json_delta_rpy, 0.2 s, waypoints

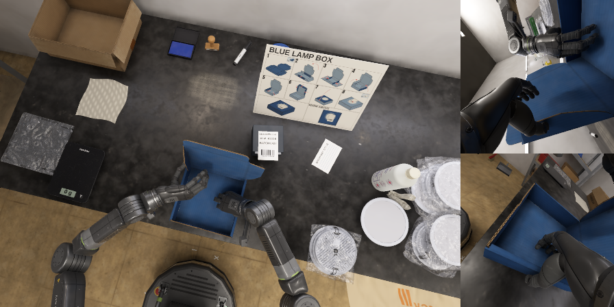R 581 -103 20, 0 -7 -100, 14 99 -7, 68, tips 15 9 125, 21 85 125, 3 99 124, -12 89 122, -27 92 108. L 667 43 203, 94 -20 -26, 18 98 -13, 64, tips 14 -8 124, 21 -87 125, 4 -87 126, -12 -88 122, -27 -89 109. Base. Camera 543 -104 1113, 22 5 -97, 22 -98 0

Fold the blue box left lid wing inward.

{"right": {"position": {"x": -2.1, "y": -1.7, "z": -8.9}, "rotation": {"roll": -1.9, "pitch": 0.8, "yaw": 0.2}, "grip": 0.73, "thumb": {"thumb_x": 0.0, "thumb_y": -3.0, "thumb_z": 0.0}, "index": {"index_x": 0.0, "index_y": 3.0, "index_z": 0.0}, "middle": {"middle_x": 1.0, "middle_y": -3.2, "middle_z": 1.1}, "ring": {"ring_x": 0.0, "ring_y": -0.3, "ring_z": 0.0}, "little": {"little_x": 0.0, "little_y": -0.3, "little_z": 0.3}}, "left": {"position": {"x": 1.3, "y": -0.8, "z": -1.3}, "rotation": {"roll": 0.0, "pitch": 0.1, "yaw": -0.5}, "grip": 0.50, "thumb": {"thumb_x": 2.0, "thumb_y": -5.9, "thumb_z": 0.1}, "index": {"index_x": 0.0, "index_y": -0.2, "index_z": 0.0}, "ring": {"ring_x": 0.0, "ring_y": -0.2, "ring_z": 0.0}, "little": {"little_x": 0.2, "little_y": 0.2, "little_z": 0.0}}, "base": {"forward": 0.1, "left": 0.1, "turn_left": 0.0}}
